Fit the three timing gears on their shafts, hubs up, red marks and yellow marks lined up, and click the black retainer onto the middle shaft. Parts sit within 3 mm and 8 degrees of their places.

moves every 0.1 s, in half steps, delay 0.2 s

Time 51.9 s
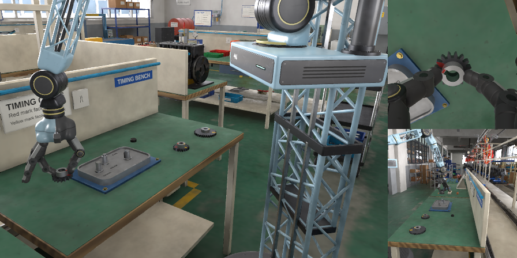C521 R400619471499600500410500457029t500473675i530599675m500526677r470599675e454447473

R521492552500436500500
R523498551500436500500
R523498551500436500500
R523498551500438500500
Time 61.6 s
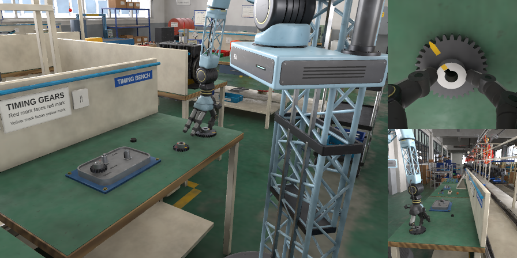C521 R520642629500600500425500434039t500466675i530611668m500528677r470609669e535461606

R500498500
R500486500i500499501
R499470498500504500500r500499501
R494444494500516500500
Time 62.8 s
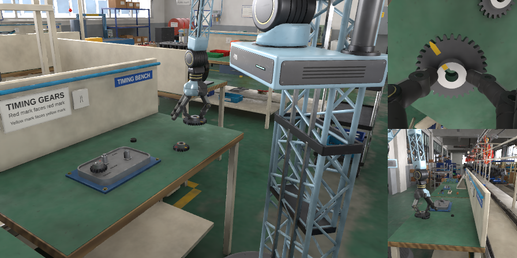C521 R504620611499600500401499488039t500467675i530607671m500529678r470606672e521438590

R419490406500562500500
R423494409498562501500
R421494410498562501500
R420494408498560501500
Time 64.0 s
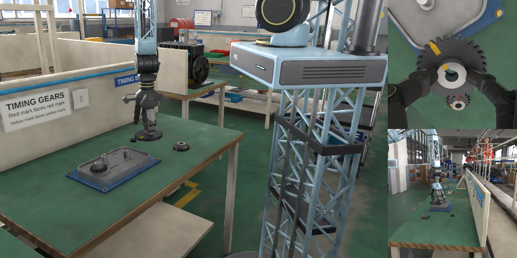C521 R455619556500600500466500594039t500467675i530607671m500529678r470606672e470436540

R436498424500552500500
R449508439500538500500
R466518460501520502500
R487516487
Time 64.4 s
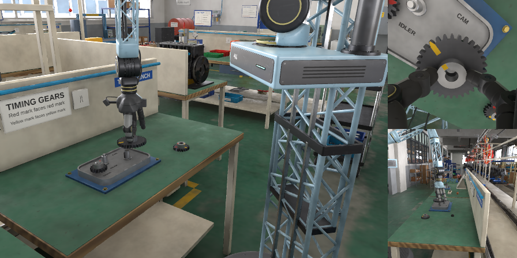C521 R439620538500600500506500600039t500467675i530607671m500529678r470606672e459440513

R497504499
hold
hold
R502492499500500500500
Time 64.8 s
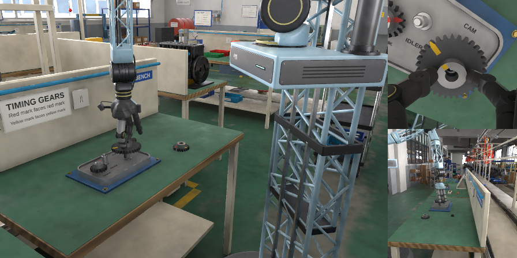C521 R437623536500600500509500600039t500467675i530607671m500529678r470606672e457443512

hold
R502494499
R504498499
R504500501500502500500
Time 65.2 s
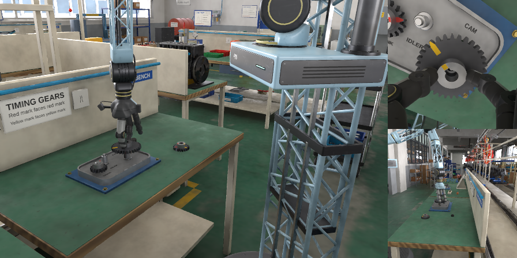C521 R437623536500600500509500600039t500467675i530607671m500529678r470606672e457442512

R503502501
R502502499
R501504497
R502506499
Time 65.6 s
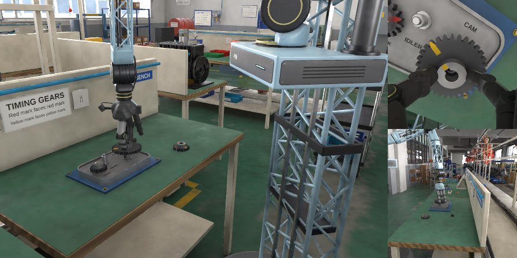C521 R438624536500600500510500600039t500467675i530607671m500529678r470606672e457443512

R500506500
R502504499
R502504499
R500504500
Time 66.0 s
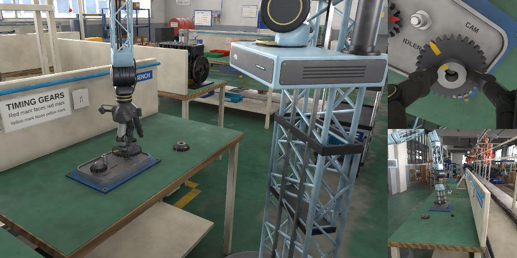C521 R438627536500600500510500600039t500467675i530607671m500529678r470606672e456445514

R501504502
R501504502
R500504500
R500506500
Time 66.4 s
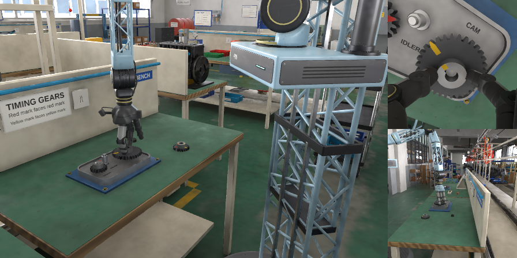C521 R438629536500600500510500600039t500467675i530607671m500529678r470606672e456447515

R502506499
R502504499
R503504501
R501504502
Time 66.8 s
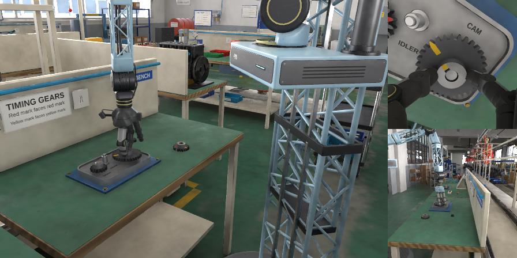C521 R438632536500600500510500600039t500467675i530607671m500529678r470606672e455449516

hold
hold
R502494499
hold
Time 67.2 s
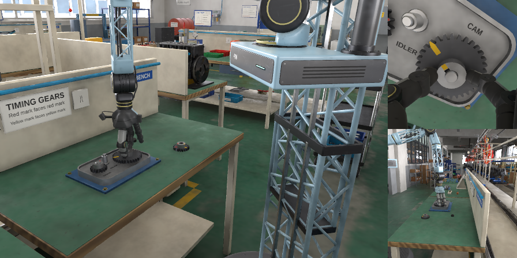C521 R438633536500600500510500600039t500467676i530607671m500529678r470606672e455451517

R502500499t500514496m500479493
Rt500503500i500501500m500495499r500501500
R501500502t500499500m500501500
hold
R500500500t500499500i500501500r500501500
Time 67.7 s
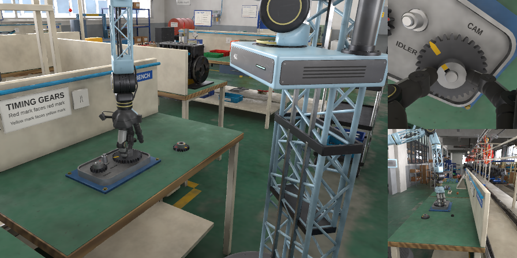C521 R438633536500600500510500600040t500466676i530607671m500529678r470606672e455451517

R502496499i500498501m500501500r500498501
R502486499t500497500i500499501m500504500r500499501
R503470501t500492500i500506495m500510500r500507495
R509462508500494500500t500488500i500512491m500512500r500512492
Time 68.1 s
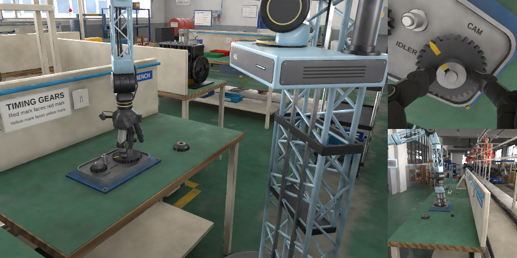C521 R438633536500600500510500600043t500464676i530608670m500531678r470607671e455451517

R526470521500478500500i500517487m500511500r500517487
R541484535499458498500t500494500i500515488r500512491
R550494543499440498500t500498500m500503500r500507494
R549498541500430500500i500506495r500505496
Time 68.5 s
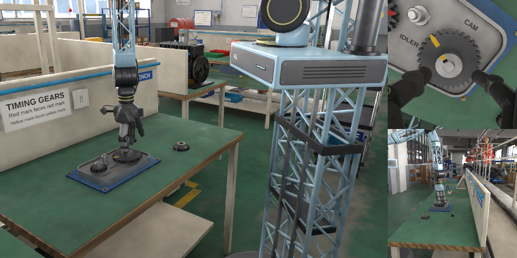C521 R440627538499600500503500600063t500455676i530610669m500542678r470612667e458445519

R549498541500426500500r500506495
R550496543500424500500r500506495
R550498543500424500500i500505496
R550498543500426500500r500502498
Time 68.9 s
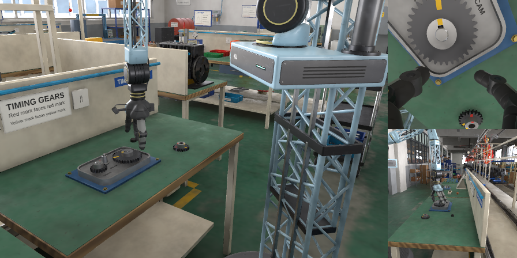C521 R450626546500600500457500590068t500453676i530616664m500544678r470621661e464442534

R549500541499426498500i500505496
R549500541499426498500i500505496
R549500541500426500500i500504496r500502498
R551500542500426500500r500503497
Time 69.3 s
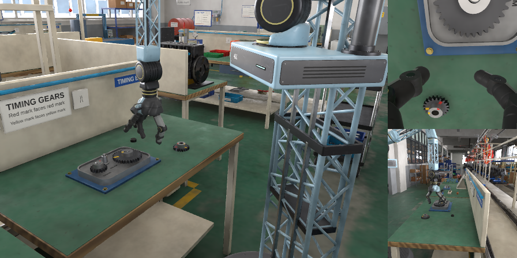C521 R462626556500600500413500549068t500453676i530621660m500544678r470623659e473441550

R551500542500426500500i500504497
R549502541500426500500i500503497
R547502542500426500500i500504496
R550504543502426499500i500502498
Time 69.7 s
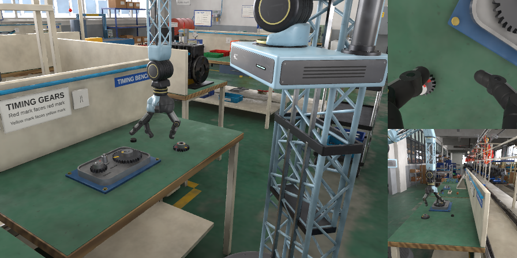C521 R471626564500600500400500503068t500453676i530621660m500544678r470622659e479441558

R550504543502426499500i500501499
R551506540500428500500
R549510541500436500500
R544518538500448500500
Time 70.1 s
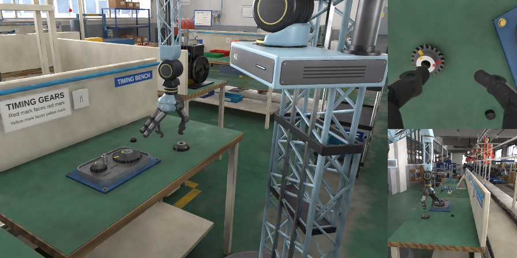C521 R481626572500600500413500451068t500453676i530625657m500544678r470622659e485442566

R527528525502470499500
R514532512
R505522503
R501508502500500500500
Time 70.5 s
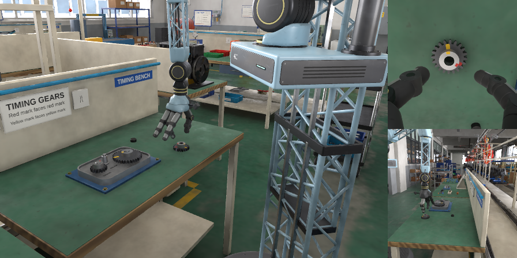C521 R489630580500600500437499422068t500453676i530625657m500544678r470622659e490445574

R500500500
hold
R499504498500496500500t500503500m500498500r500503497
R501520497500480500500t500506500m500494500
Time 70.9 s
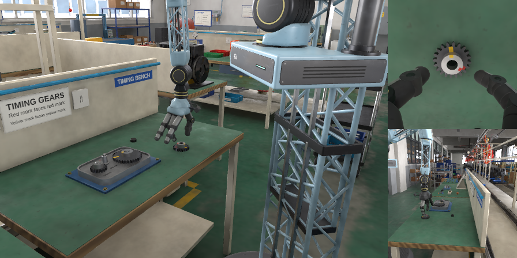C521 R490633580500600500438500422068t500453676i530625657m500544678r470622659e489448575

R503534497500466500500t500509500m500491500
R501540497500462500500t500511500m500488500r500503497
R501534497502466499500t500512500m500488500
R502522499502478499500t500513500m500488500
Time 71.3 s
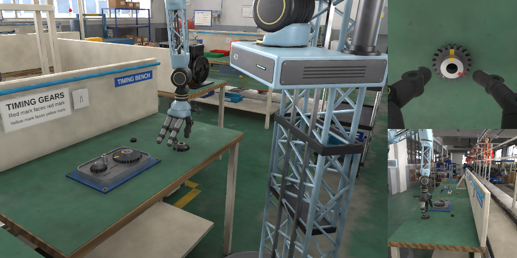C521 R490638580500600499451499413056t500459676i530625657m500538678r470621660e485454574

R499512498500488500500t500506500m500497500
R501506502t500507498i500497503m500491497r500502498
Rt500512496i500493506m500480493r500499501
R500502500500500500500t500519493i500493506m500468487r500495504
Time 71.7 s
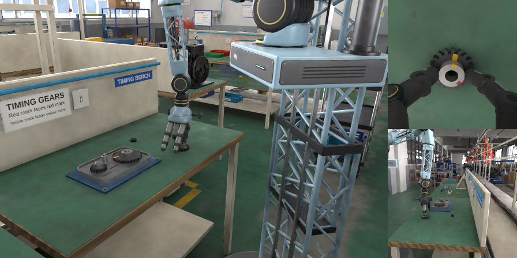C521 R491642580500600500464500407036t500468676i530625657m500528678r470621660e483457573

Ri500492506r500493505
Rt500520493i500492506m500468487r500492506
Ri500492506r500492506
Ri500492505r500492505
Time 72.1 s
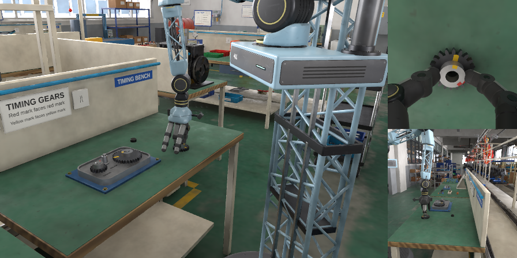C521 R491642580500600500465500406033t500471675i530618663m500527677r470616664e482458573

Ri500492505
Ri500492505r500498501
Ri500492505r500495503
R500496500i500492505r500494503
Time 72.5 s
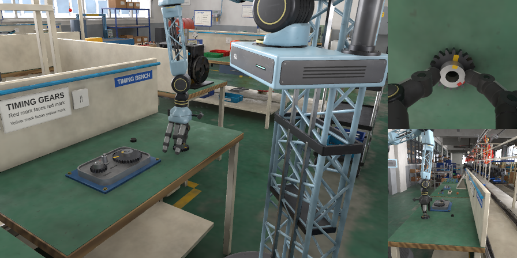C521 R491642580500600500465500406033t500471675i530608669m500527677r470606671e482458573

R500482500
R497462497500496500500
R491436492500488500500i500499500r500496502
R477418480500478500500
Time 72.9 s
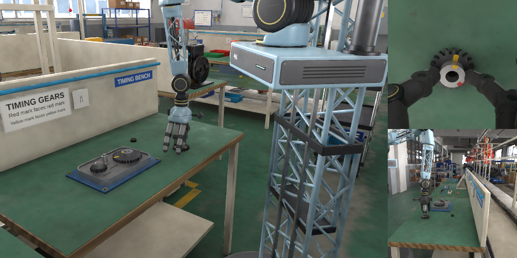C521 R491641580500600500465500406033t500471675i530599675m500527677r470600674e483457573

R452414463500468500500
R430422447500462500500i500498501r500498501
R413442433500462500500
R407462427500462500500
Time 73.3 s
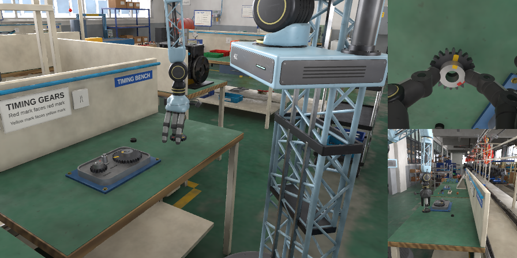C521 R484625575500600500482500402033t500471675i530598675m500527677r470597676e486438565

R404478424500462500500
R400486423500460500500
R400492423500460500500e469508462
R401496422498462501500e468514466
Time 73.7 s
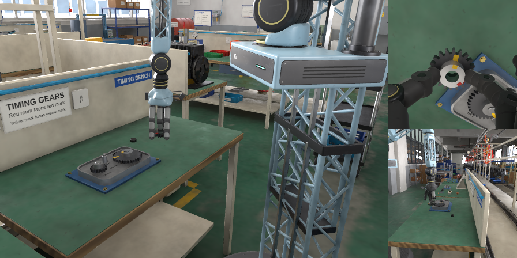C521 R467618562500600500506500400033t500471675i530596676m500527677r470596676e482434557

R401498422498462501500e470518472
R401498422499462503500e472522478
R401498422501462502500e473528481
R402500424501462502500e472532484
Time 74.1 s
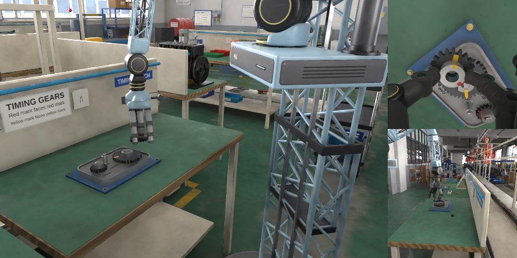C521 R444617544501600500537500407033t500471675i530596676m500527677r470596676e474438548

R408502429499464503500e472536486
R419506438499470503500
R447516458500482500500
R471522476500492500500
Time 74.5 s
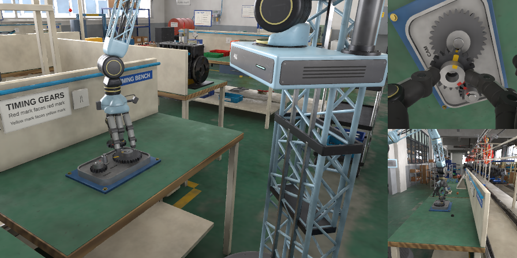C521 R426618531500600500558500418033t500471675i530596676m500527677r470596676e470443546

R489514491
R497502499
hold
hold
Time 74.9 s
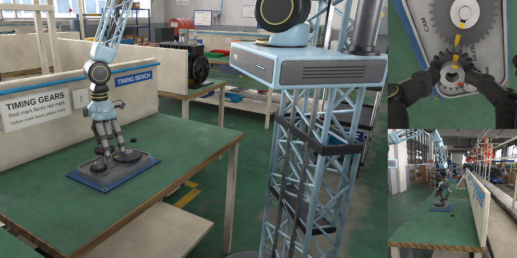C521 R418622524501600500565499424033t500471675i530596676m500527677r470596676e465449544

R500498500
R501502497
R501504497
R501506497
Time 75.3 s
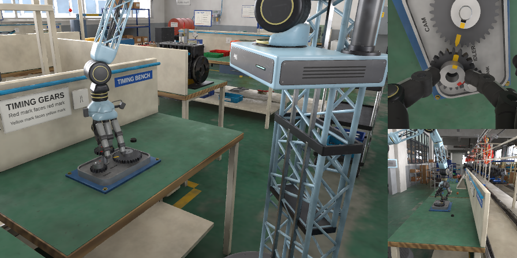C521 R418622525500600500565500424033t500471675i530596676m500527677r470596676e465449544

R500506500
R500508500
R500508500
R500508500
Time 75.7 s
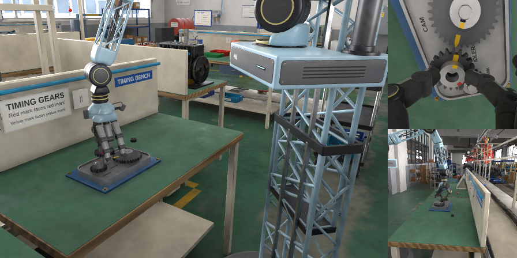C521 R418624524500600500565500424033t500471675i530596676m500527677r470596676e465450543

R502508499
R502508499
R502510499
R500508500
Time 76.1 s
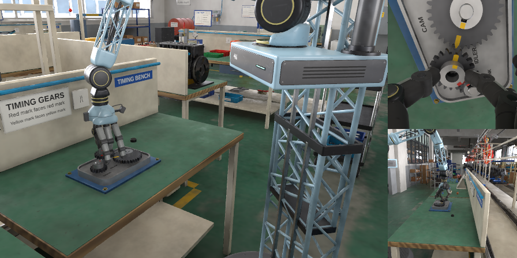C521 R418626524500600500565500424033t500471675i530596676m500527677r470596676e464452543

R500510500
R500508500
R502508499
R502508499
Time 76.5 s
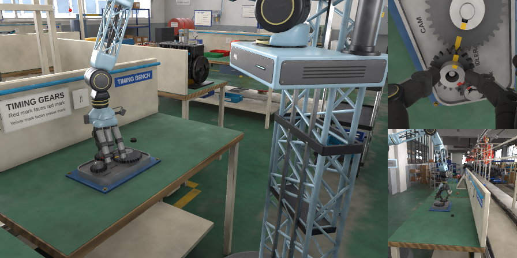C521 R418629524500600500565500424033t500471675i530596676m500527677r470596676e463454543

R502508499
R502510499
R502510499
R502508499
